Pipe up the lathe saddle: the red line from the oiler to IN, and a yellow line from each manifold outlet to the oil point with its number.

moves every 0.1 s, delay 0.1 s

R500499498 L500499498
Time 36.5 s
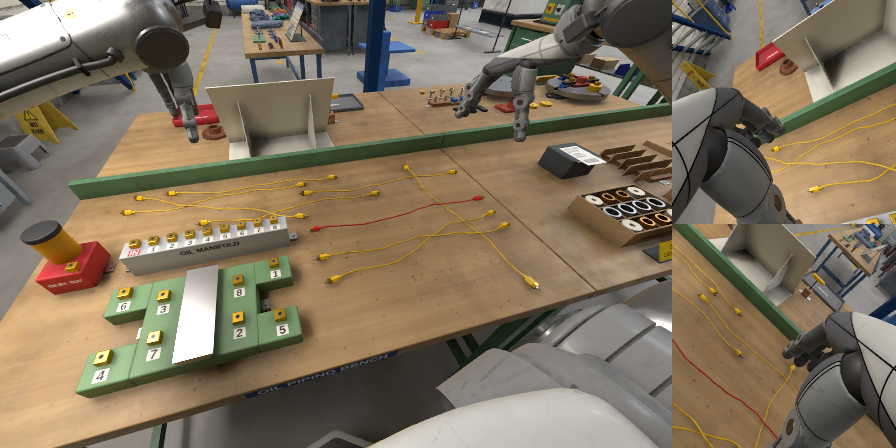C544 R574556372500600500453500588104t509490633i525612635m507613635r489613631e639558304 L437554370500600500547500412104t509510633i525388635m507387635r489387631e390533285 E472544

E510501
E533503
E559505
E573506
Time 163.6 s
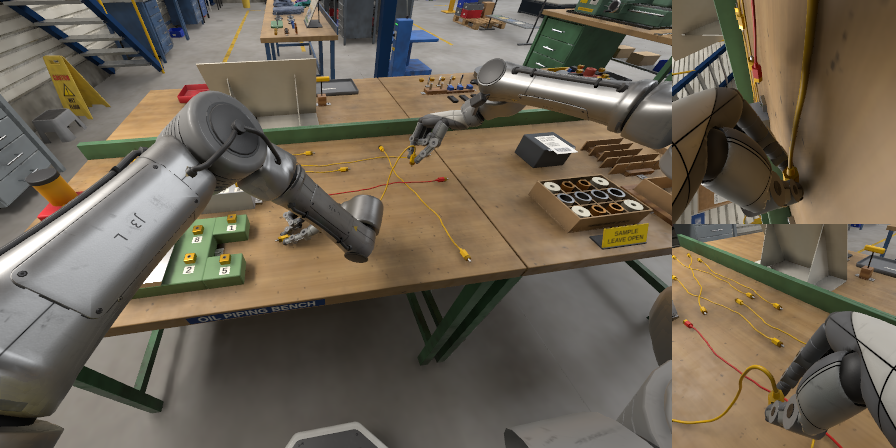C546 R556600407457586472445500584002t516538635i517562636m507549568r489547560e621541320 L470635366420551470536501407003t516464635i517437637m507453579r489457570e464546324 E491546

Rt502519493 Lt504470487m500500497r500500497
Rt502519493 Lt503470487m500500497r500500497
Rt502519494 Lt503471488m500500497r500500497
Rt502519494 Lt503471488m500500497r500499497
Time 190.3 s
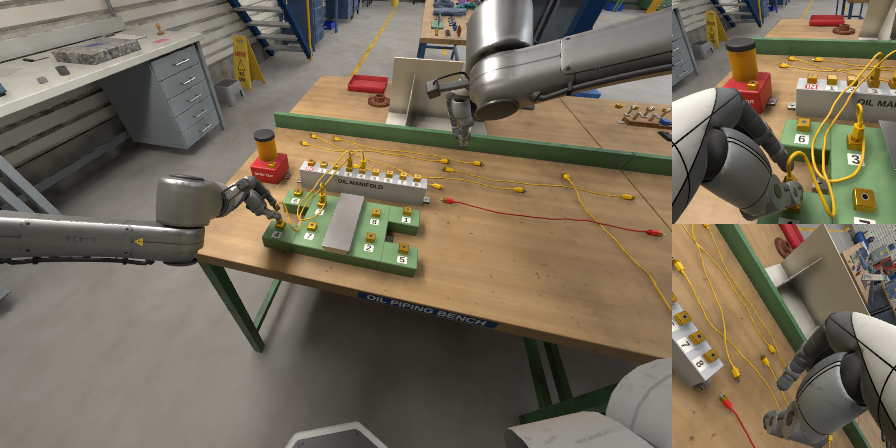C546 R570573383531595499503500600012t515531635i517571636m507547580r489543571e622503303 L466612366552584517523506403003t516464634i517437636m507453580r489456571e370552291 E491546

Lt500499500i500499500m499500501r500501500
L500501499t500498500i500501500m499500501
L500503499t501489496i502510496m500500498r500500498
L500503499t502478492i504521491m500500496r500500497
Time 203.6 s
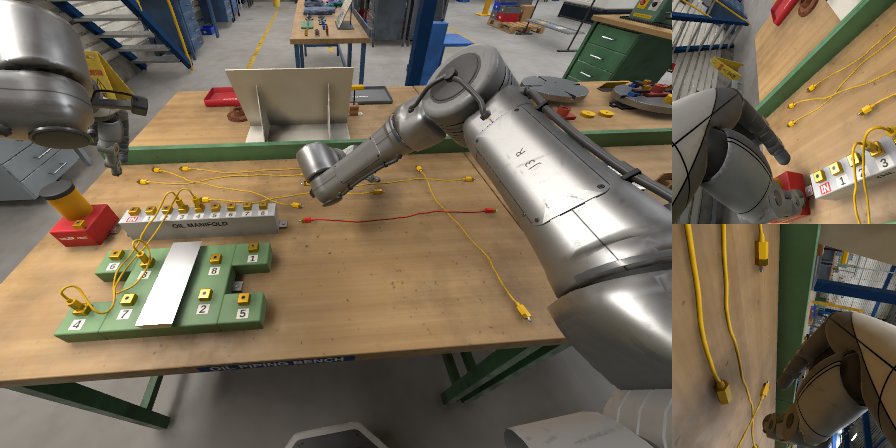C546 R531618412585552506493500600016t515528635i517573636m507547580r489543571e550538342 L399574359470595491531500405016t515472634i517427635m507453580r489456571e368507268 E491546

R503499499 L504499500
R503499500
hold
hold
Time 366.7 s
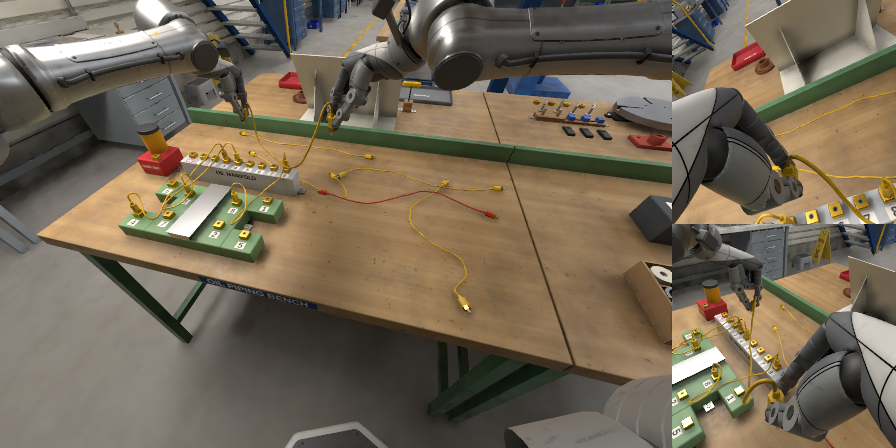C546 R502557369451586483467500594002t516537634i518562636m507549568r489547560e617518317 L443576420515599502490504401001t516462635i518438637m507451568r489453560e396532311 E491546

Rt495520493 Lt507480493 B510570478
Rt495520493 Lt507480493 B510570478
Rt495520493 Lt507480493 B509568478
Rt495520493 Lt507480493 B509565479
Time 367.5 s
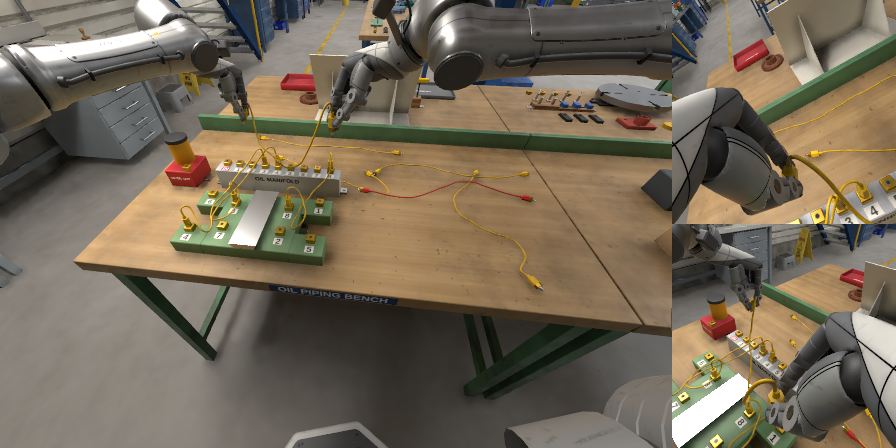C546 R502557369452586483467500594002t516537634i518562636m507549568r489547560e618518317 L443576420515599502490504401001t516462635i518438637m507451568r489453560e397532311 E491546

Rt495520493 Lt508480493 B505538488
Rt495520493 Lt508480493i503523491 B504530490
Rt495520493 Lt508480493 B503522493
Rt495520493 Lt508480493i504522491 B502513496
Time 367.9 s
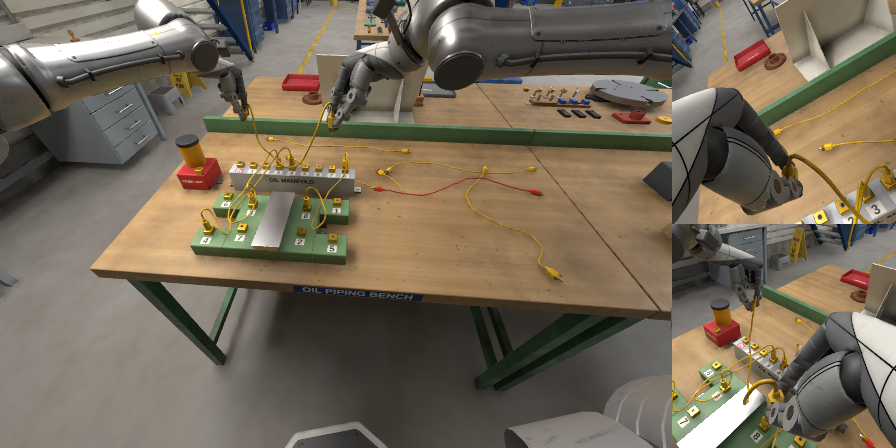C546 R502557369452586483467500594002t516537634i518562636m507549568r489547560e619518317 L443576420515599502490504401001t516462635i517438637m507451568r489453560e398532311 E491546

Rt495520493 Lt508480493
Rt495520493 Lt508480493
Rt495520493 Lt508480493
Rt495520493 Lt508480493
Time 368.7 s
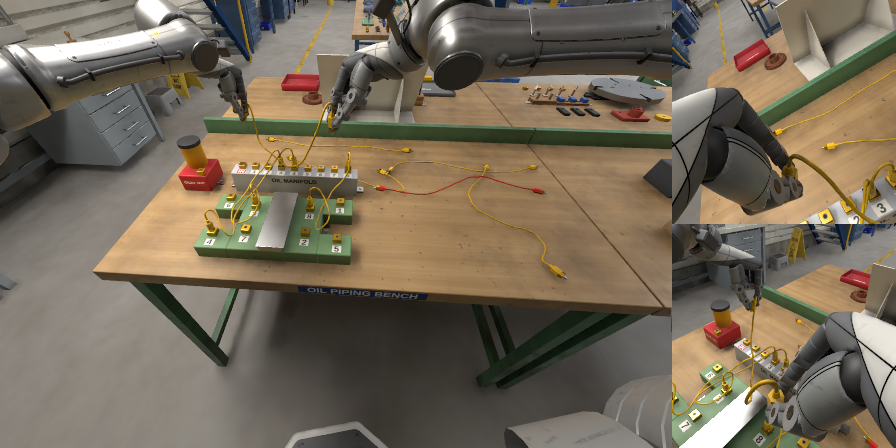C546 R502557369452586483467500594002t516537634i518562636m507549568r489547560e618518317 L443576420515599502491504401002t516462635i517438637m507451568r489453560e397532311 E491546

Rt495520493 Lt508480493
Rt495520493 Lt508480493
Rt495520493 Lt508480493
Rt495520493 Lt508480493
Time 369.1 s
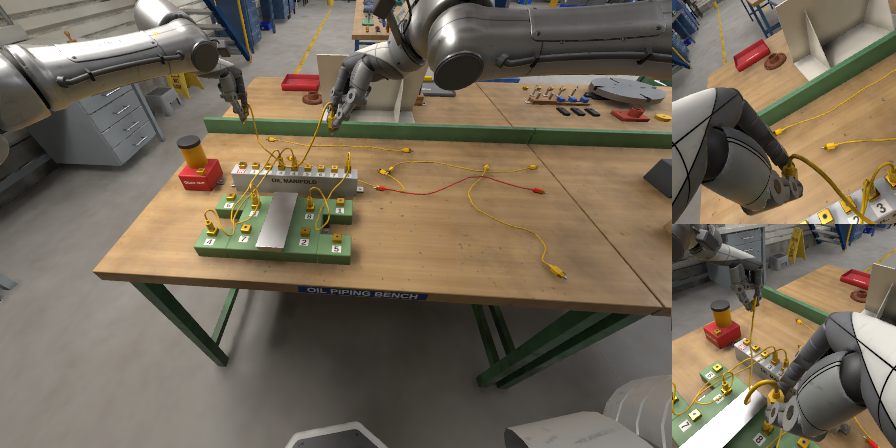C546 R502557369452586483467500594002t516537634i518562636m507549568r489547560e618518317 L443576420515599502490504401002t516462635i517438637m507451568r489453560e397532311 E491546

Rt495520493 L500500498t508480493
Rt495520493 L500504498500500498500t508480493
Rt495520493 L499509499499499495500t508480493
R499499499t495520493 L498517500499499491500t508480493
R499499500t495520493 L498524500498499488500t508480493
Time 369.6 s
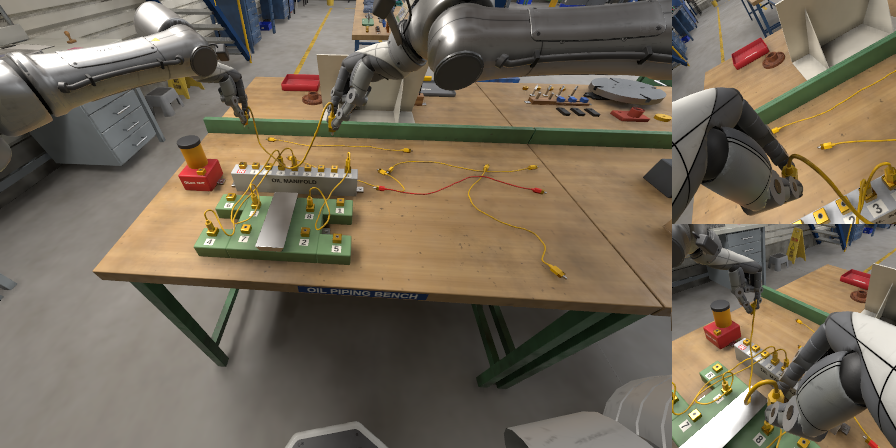C546 R502557369451586483467500594002t516537634i518562636m507549568r489547560e618518317 L443579420520598502491503400002t516462635i517438637m507451568r489453560e396534311 E491546

Rt495520493 L497531500498499485500t508478492i504524491
R500499500500501500500t495520493 L497535500498499484500t508480493i503522492
Rt495520493 L497532500498498485500t508478492i504524490
R500499499t495520493 L499526499498499487500t508480493i504522491
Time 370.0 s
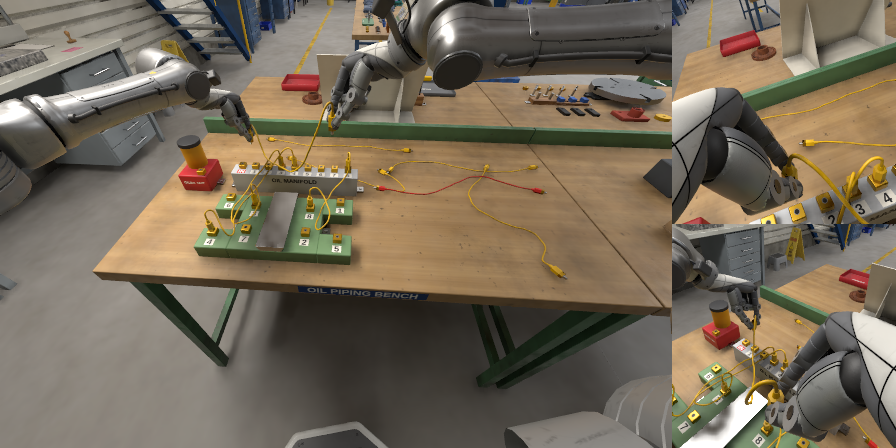C546 R502557369451586483468500595002t516537634i518562636m507549568r489547560e618518317 L443592421540591499493502400002t516462635i517438637m507451568r489453560e393545310 E491546

R500499499t495520493 L499518499498499491500t508480493e503515501
Rt495520493 L499511499499499494500t508480493i501523491
Rt495520493 L500503499t508478492
Rt495520493 Lt508480493i502523491
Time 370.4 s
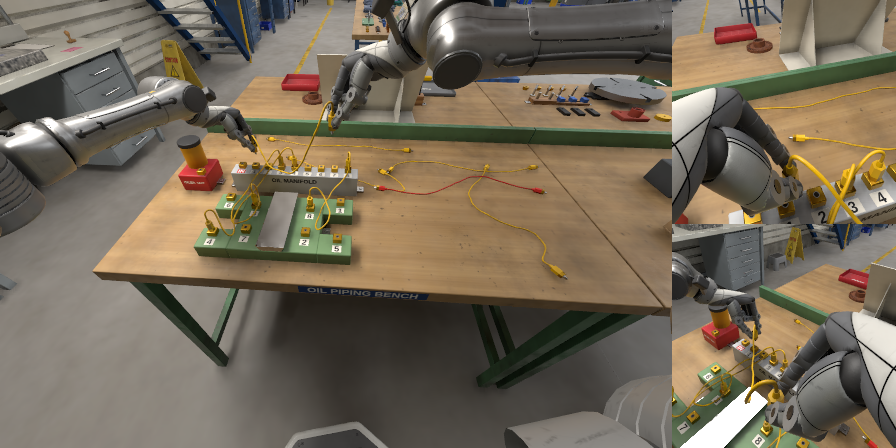C546 R502556370451586483468500595002t516537634i518562636m507549568r489547560e618518317 L443600421552586497495500400001t516462635i523439637m507451568r489453560e392552310 E491546

Rt495520493 Lt509480493i497524490
Rt495520493 Lt509480493
Rt495520493 L500499498t509480493i498524490
Rt495520493 Lt510480493i504521492
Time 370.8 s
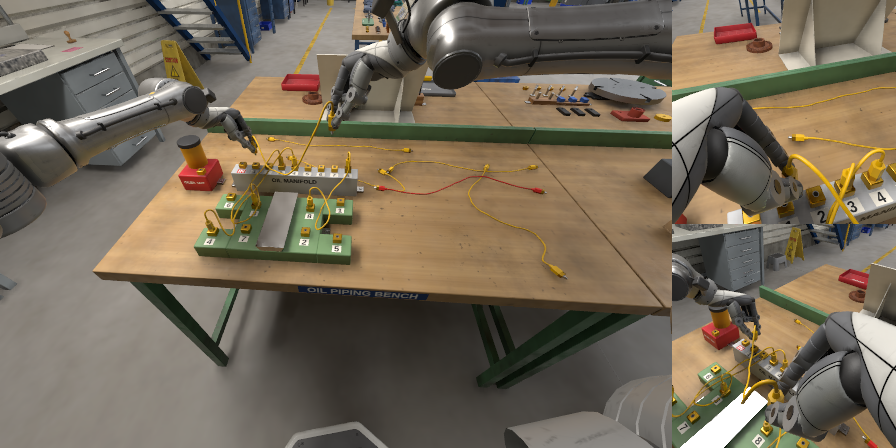C546 R502556370451586483468500595002t516537634i518562636m507549568r489547560e618518317 L443600421552586498495500400002t516462635i517439637m507451568r489453560e392553310 E491546

Rt495520493 Lt509479493
Rt495520493 Lt509480493i501523491
Rt495520493 Lt509480493
Rt495520493 Lt509480493
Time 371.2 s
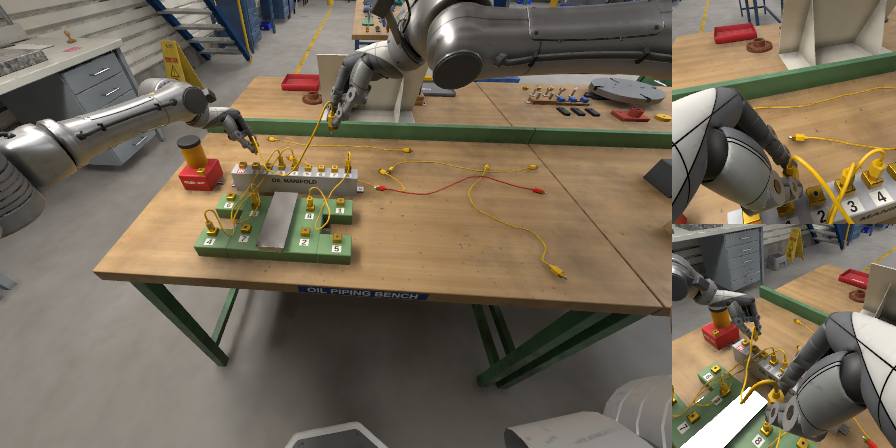C546 R502556370451586483468500595002t516537634i518562636m507549568r489547560e618518317 L443600421551586498495500400002t516462635i520439637m507451568r489453560e392553310 E491546

Rt495520493 Lt509480493
Rt495520493 Lt509480493
Rt495520493 Lt509480493
Rt495520493 Lt509480493
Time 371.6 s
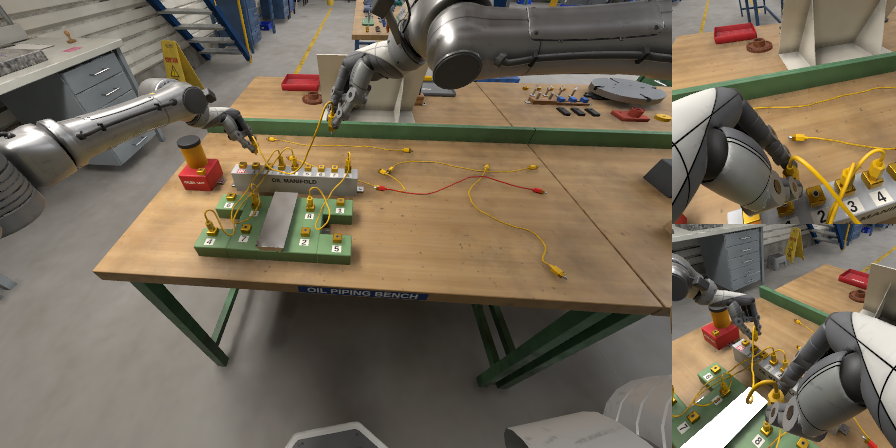C546 R502556370451586483468500595002t516537634i518562636m507549568r489547560e618518317 L443600421551586497495500400002t516462635i520439637m507451568r489453560e392553310 E491546

Rt495520493 Lt509480493
Rt495520493 Lt509480493
Rt495520493 Lt509480493
Rt495520493 Lt509480493
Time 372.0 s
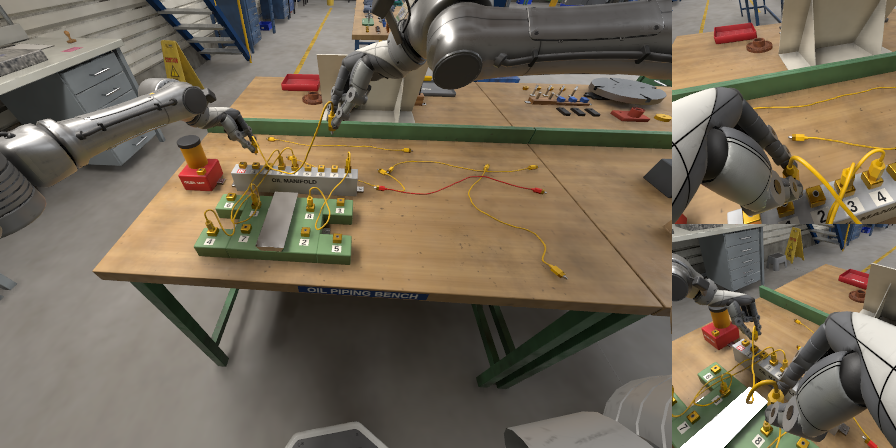C546 R502556370451586483468500595002t516537634i518562636m507549568r489547560e618518317 L443600421551586497495500400002t516462635i520439637m507451568r489453560e392553310 E491546

Rt495520493 Lt509480493
Rt495520493 Lt509480493
Rt495520493 Lt509480493
Rt495520493 Lt509480493
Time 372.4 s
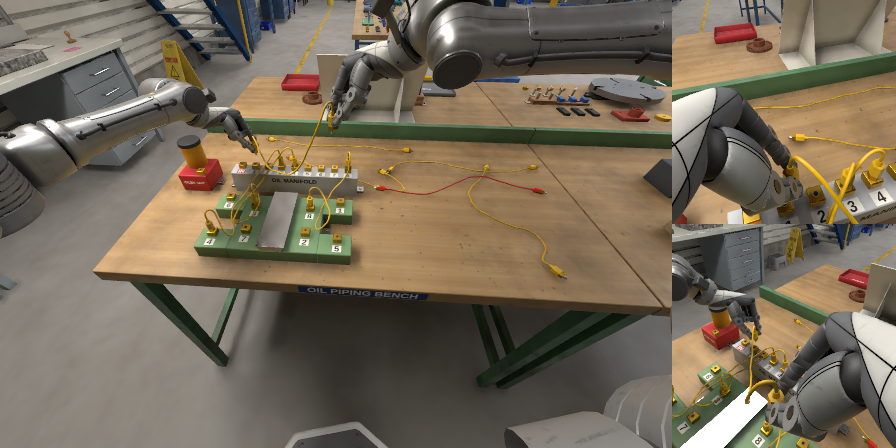C546 R502556370451586483468500595002t516537634i518562636m507549568r489547560e618518317 L443600421551586497495500400002t516462635i520439637m507451568r489453560e392553310 E491546

Rt495520493 Lt509480493
Rt495520493 L502500498t509480493
Rt495520493 L508504498t509480493
Rt495520493 L515509497500500501500t509480493
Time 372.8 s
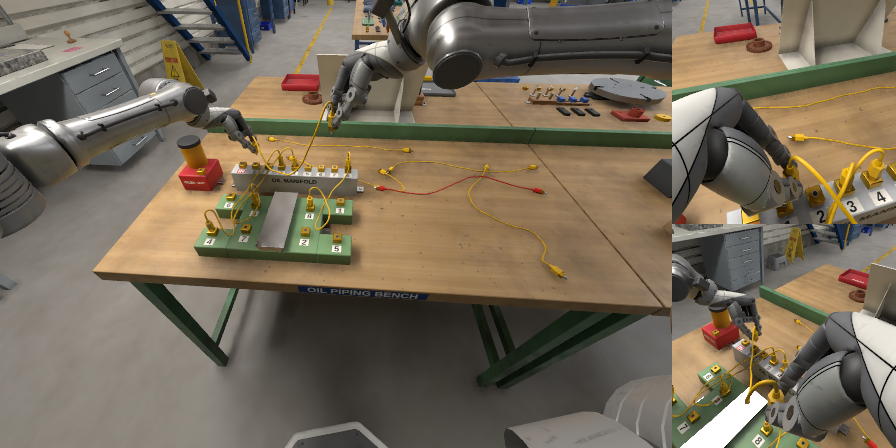C546 R502556370451586483468500595002t516537634i518562636m507549568r489547560e618518317 L443600421551586498495500400002t516462635i520439637m507451568r489453560e392553310 E491546

R500499499t495520493 L519511497501500501500t509480493
Rt495520493 L517511498501500501500t509480493
Rt495520493 L510509498t509480493
Rt495520493 L503507498t509480493
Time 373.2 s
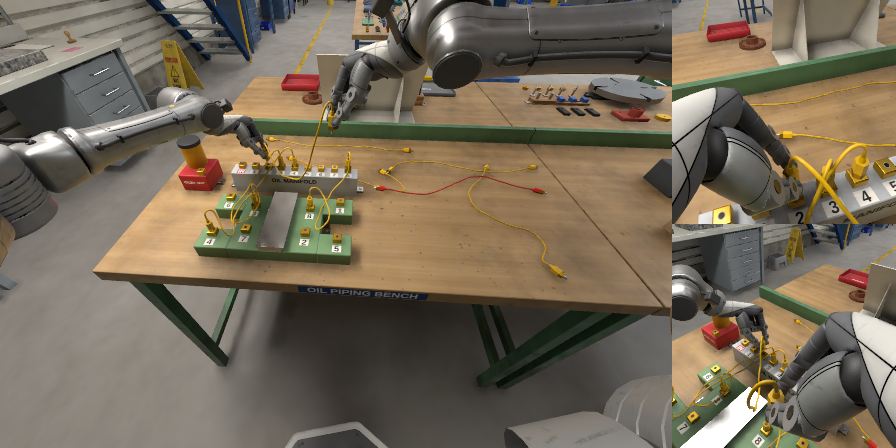C546 R502556370451586483468500595002t516537634i518562636m507549568r489547560e617518317 L450605420550586498495501400002t516462635i520439637m507451568r489453560e394555311 E491546

Rt495520493 L499505498t509480493
Rt495520493 L499505498t509480493
Rt495520493 L500504498t509480493
Rt495520493 L500503498t509480493
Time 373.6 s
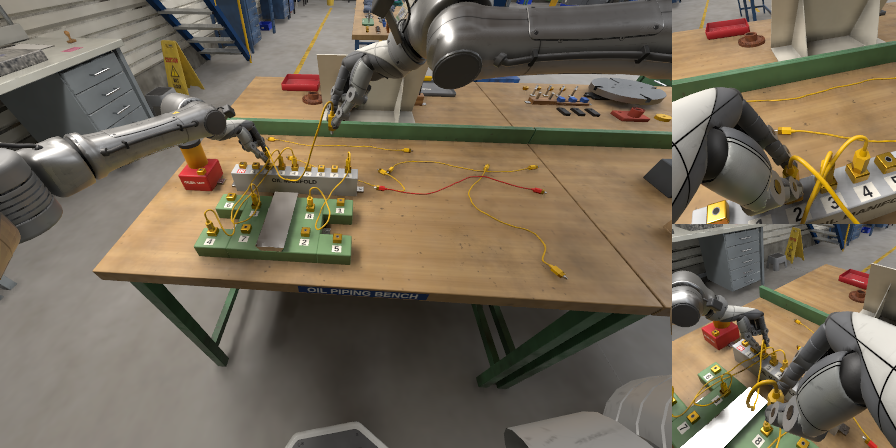C546 R502556370451586483468500595002t516537634i518562636m507549568r489547560e618518317 L451608420550586498495501400001t516462635i520439637m507451568r489453560e394557312 E491546

Rt495520493 Lt510476491i502526488
Rt495520493 Lt510472489i503530486
Rt495520493 Lt511469486i505533484
Rt495520493 Lt511465484i507535483
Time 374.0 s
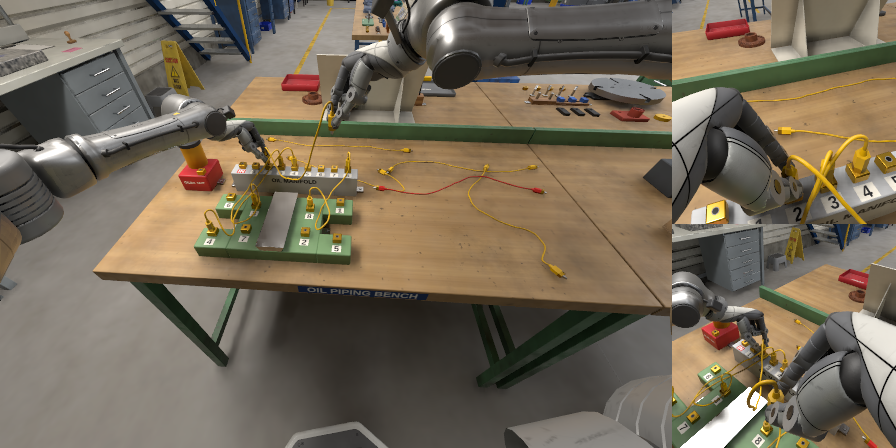C546 R502556370451586483468500595002t516537634i518562636m507549568r489547560e617518317 L450608421550586498495501400001t516462635i517439637m507451568r489453560e394557312 E491546

Rt495520493 Lt512461481i509539479
Rt495520493 L500502498t511461480i509540478
Rt495520493 Lt511461481
Rt495520493 L501502497502500502500t511462481i509540478
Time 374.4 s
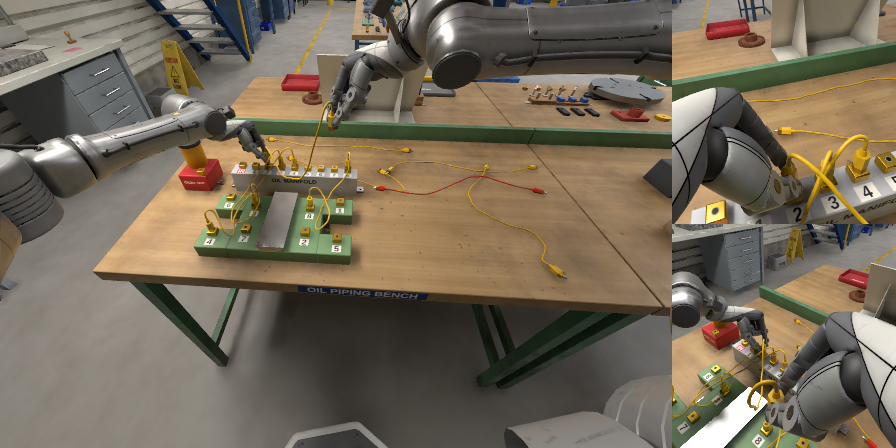C546 R502556370451586483468500595002t516537634i518562636m507549568r489547560e617518317 L450608421550586498495501400000t517461635i517438637m507451568r489453560e394557312 E491546

Rt495520493 L501503496504500503500t511462481
Rt495520493 L500505497t511462481
Rt495520493 L500507498t511462481
Rt495520493 L500510498t511462481
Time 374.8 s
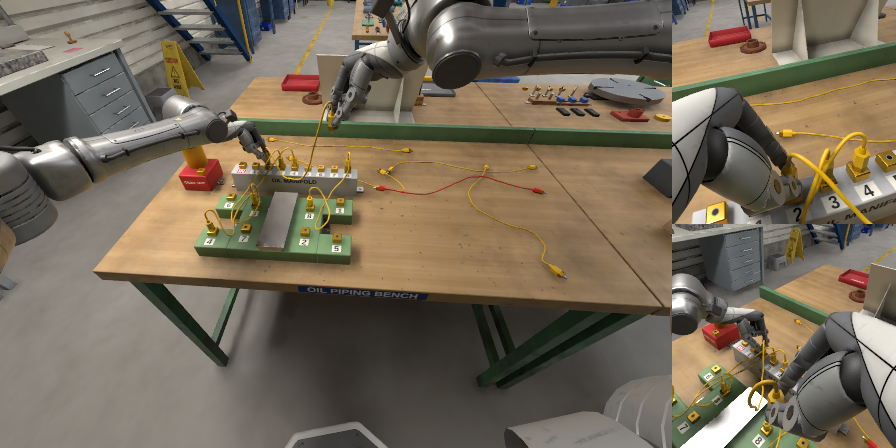C546 R502556370451586483468500595002t516537634i518562636m507549568r489547560e617518317 L451608421548588502495505400000t517461635i517438637m507451568r489453560e393557311 E491546

Rt495520493 L500512498t511462481
Rt495520493 L499513497t511462481
Rt495520493 L499515497t511462481
Rt495520493 Lt505462481i509541477
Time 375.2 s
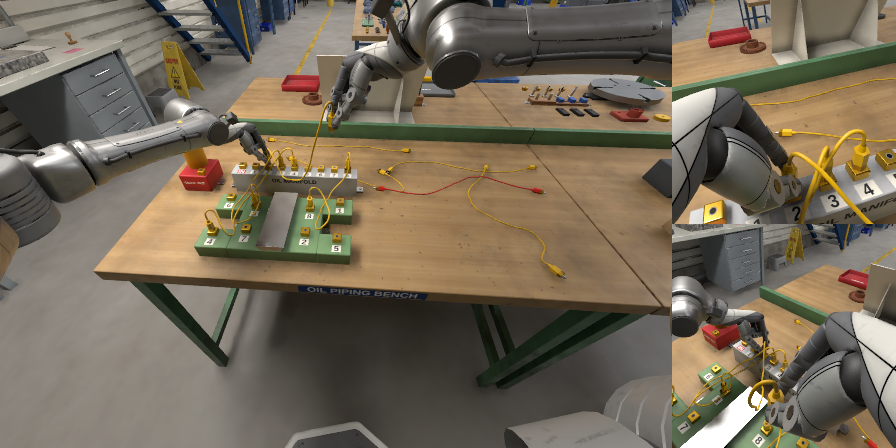C545 R502556370451586483468500595002t516537634i518562636m507549568r489547560e617519318 L451609421549587502495506400000t517461634i517438637m507451568r489453560e393558312 E491546

Rt495520493 Lt505462481
Rt495520493 L500510498t505462481
Rt495520493 Lt505462481
Rt495520493 L500509498t505462481
Rt495520493 L500506498t505462481
Rt495520493 L500503498t505462481
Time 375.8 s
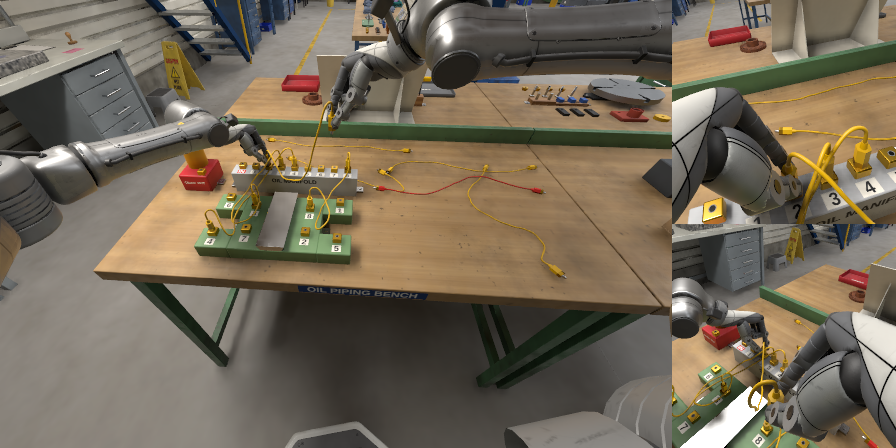C545 R502556370451586483468500595002t516537634i518562636m507549568r489547560e617519318 L451610421549587502495505400000t517461634i517438637m507451568r489453560e393559312 E491546

Rt495520493 L500501498t505462481
Rt495520493 Lt503472488i506530486
Rt495520493 Lt501491497i502509497
Rt495520493 L500502497t500500499i500499500
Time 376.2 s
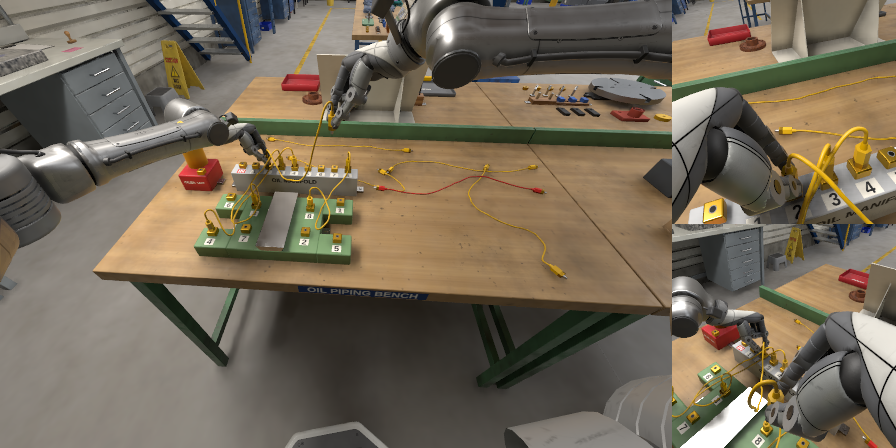C546 R502556370451586483468500595002t516537634i518562636m507549568r489547560e617518317 L451610421548588502495505400001t517461635i517438637m507451568r489453560e393558311 E491546

Rt495520493 Lt500501500
Rt495520493 Li499500500
Rt495520493 Lt500501500i500500499
Rt495520493 L499499498t500503500i500498499
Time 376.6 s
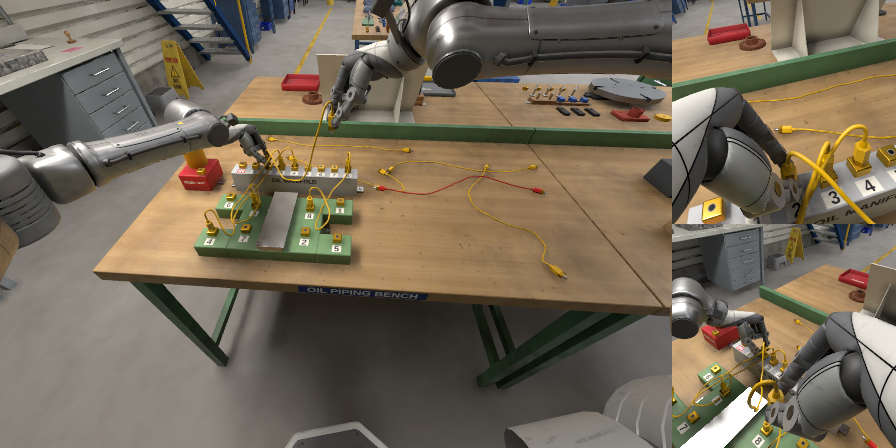C546 R502556370451586483468500595002t516537634i518562636m507549568r489547560e617518317 L451611420548588501495504400004t516463634i517435637m507451568r489453560e393558311 E491546

Rt495520493 L497495498t499506500i499494499m500500502r500502503
Rt495520493 L495490498t499508500i499491498m500502507r500503507
Rt495520493 L491481497t499504500i499494499m500504507r500503507e498489499
Rt495520493 L486474495500500501500t500501500i500499500m500500505r500501506
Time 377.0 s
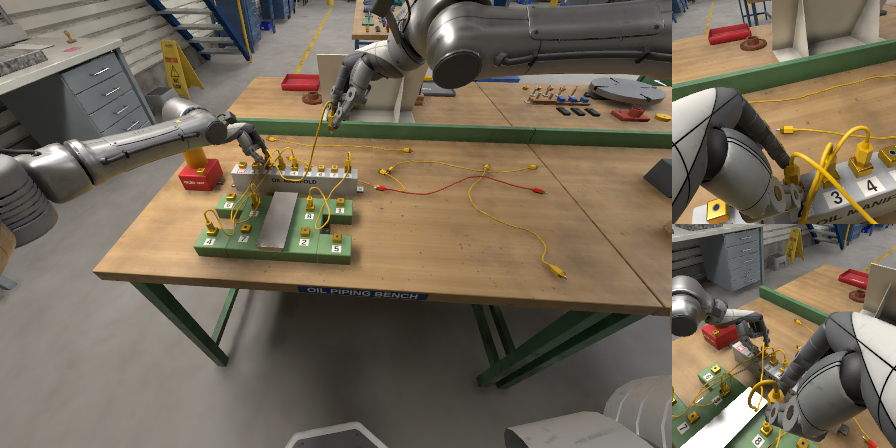C546 R502556370451586483468500595002t516537634i518562636m507549568r489547560e617518317 L450609420548588501495504400012t515469634i516430636m507452571r489456564e393558310 E491546

Rt495520493 L482470490499499503500t500499500m500499504r500500504
Rt495520493 L480468484498498504500m500499504
Rt495520493 L478467476498497506500m500501504
Rt495520493 L476467470497496508500m500500502r500500501
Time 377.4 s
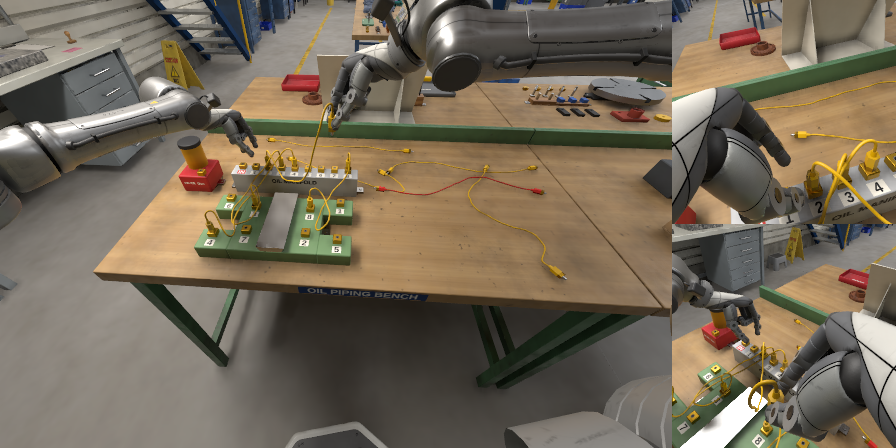C546 R502557370451586483468500595002t516537634i518562636m507549568r489547560e618519317 L442598416545589501497503400013t515470634i516428636m507453578r489457570e387550306 E491546

R499500498t495520493 L475468467496495509500m500500501e481469480
R498503498t495520493 L475468466496495510500
R495513498t495520493 L473472463496495513500
R492524497t495520493 L472477460496494514500
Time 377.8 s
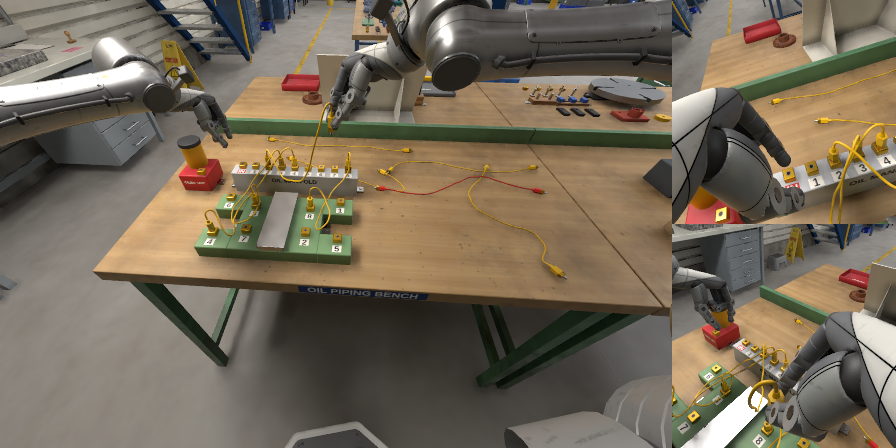C546 R502557370451586483468500595002t516537634i518562636m507549568r489547560e617519317 L431584403533594500504499400013t515470634i516429636m507453580r489457571e377536296 E491546

R487536495t495520493 L471485459496493515500
R484544494t495520493 L471490459496493517500
R483548494t495522492i503480491 L471493459497493517500
R483549495t495520493i503482493e487534517 L472494459497493517500e490485479
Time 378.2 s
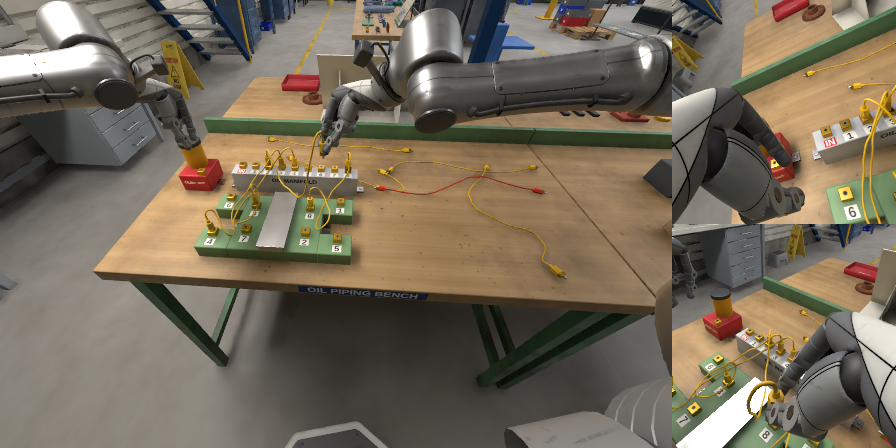C546 R497572368452586483468501595002t516537634i518562636m507549568r489547560e615527323 L418577386511599498515496401013t515470634i516429636m507453580r489457571e369527284 E491546

R483549494t494520493e486537516 L472495459496493517500e492486480
R484548494t495522492i501481492e486540515 L472494460496494517500e493489482
R484546495t495520493i500483493e486541513 L474494462497494517500e494492484
R486541495t494520493e486537510 L476495466497494515500
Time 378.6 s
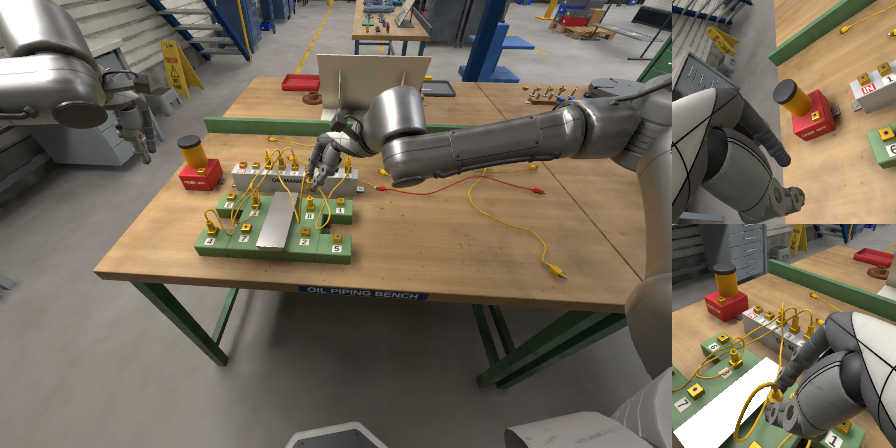C546 R489593366452586483468501595002t516537634i519561636m507549568r489547560e609543330 L405575369487599495526498403013t515470634i516429636m507453580r489457571e364521273 E491546

R490530496t495522492i503480492e489527507 L483497475497496511500
R495517497t495520493i503482493 L490498485498497507500
R498507498t495520493 L497499493
Rt494520493
